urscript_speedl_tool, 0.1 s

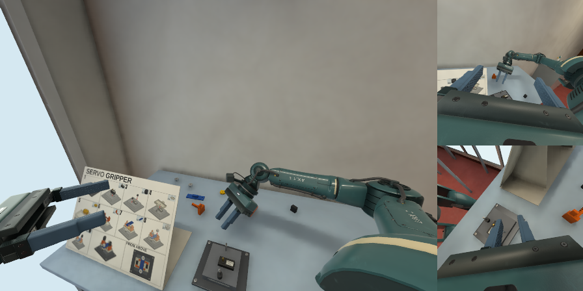R 13 426 358, -63 71 -32, -45 0 89, 32. L -220 197 209, 83 7 55, 55 -12 -82, 110. Base. Camera 1361, 0 39 92, 100 0 0

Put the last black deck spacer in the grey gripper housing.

speedl(in_tool([0.014, 0.175, -0.095, -0.48, 0.01, 0.49]), a=5) # right
rq_move(175) # right
speedl(in_tool([0.000, 0.000, 0.000, 0.00, 0.00, 0.00]), a=5) # left
rq_move(0) # left
set_base([0.000, 0.000, 0.00])
